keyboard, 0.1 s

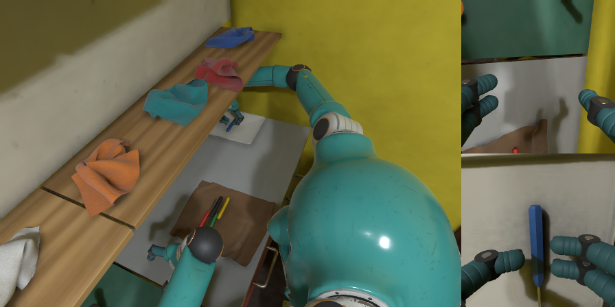R -61 815 996, -1 100 0, -91 0 42, 21, tips 0 -20 129, 12 18 130, -12 18 131. L -220 708 288, -56 82 14, -73 -56 38, 79, tips 0 49 145, 12 -47 147, -12 -48 147. Base. Camera 1659, -5 71 70, 100 7 0

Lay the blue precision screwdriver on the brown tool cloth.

-
